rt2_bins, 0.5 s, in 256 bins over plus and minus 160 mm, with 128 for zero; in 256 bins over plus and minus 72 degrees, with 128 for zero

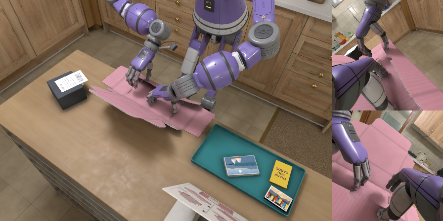R 490 -57 55, 18 -2 -98, 97 -12 18, 58, tips 17 13 124, 21 85 126, 4 86 125, -12 87 122. L 516 77 16, 1 -2 -100, 4 100 -2, 90, tips 15 6 124, 21 -99 125, 4 -99 125, -12 -100 122. Base. Camera 1086 476 864, -51 -35 -79, -56 83 0

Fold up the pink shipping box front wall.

0 98 140 130 130 141 133 45 126 111 130 128 136 128 128 135 128 128 136 128 128 128 128 128 128 128 7 127 129 128 128 128 128 128 128 128 128 128 128 128 128 128
